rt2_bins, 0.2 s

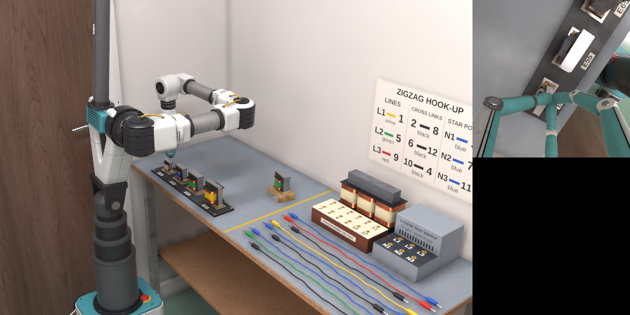R 334 136 896, 0 0 -100, -100 -4 0, 0, tips 0 -4 200, 4 4 200, -6 3 199. Base. Camera -623 -1727 1837, 51 75 -42, 82 -57 0

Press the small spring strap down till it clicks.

0 130 98 126 128 128 126 255 128 128 128 128 128 128 128 128 128 128 128 128
